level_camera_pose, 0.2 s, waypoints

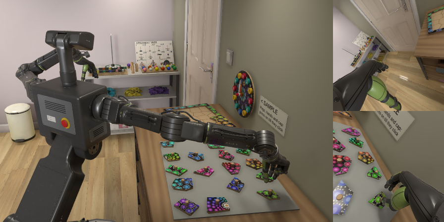R 389 668 909, 0 100 0, 77 0 64, 26, tips 15 26 125, 24 67 126, 6 67 125, -10 40 66, -21 39 59. L -450 513 1647, 0 100 0, -49 0 -87, 96, tips 15 12 123, 21 -106 124, 4 -106 125, -13 -107 122, -28 -104 102. Base. Camera 748, 0 40 92, 100 0 0
R597667477500600500577500564026t500500500i500500500m500500500r500500500l500500500 L388628662500600500451500413096t500500500i500500500m500500500r500500500l500500500 B500500500

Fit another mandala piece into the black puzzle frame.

R598668474500600500577500564026r500501500
